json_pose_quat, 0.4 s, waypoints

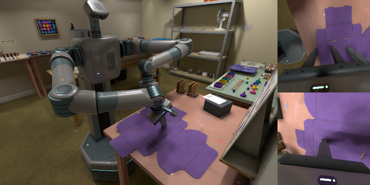R 622 43 16, -11 44 -89, -6 -90 -44, 0. L 481 85 43, 17 0 -98, 98 -2 17, 57. Base. Camera 999 -450 524, -68 58 -45, 66 75 -3
{"right": {"position": [0.622, 0.043, 0.016], "rotation": [0.227, -0.972, 0.018, 0.063], "gripper": 0.000}, "left": {"position": [0.481, 0.085, 0.043], "rotation": [0.063, 0.711, 0.697, 0.061], "gripper": 0.057}, "base": [0.000, 0.000, 0.000]}

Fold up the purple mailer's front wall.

{"right": {"position": [0.620, 0.041, -0.003], "rotation": [0.215, -0.974, 0.016, 0.067]}, "left": {"position": [0.523, 0.088, 0.073], "rotation": [0.078, 0.709, 0.696, 0.075], "gripper": 0.055}}
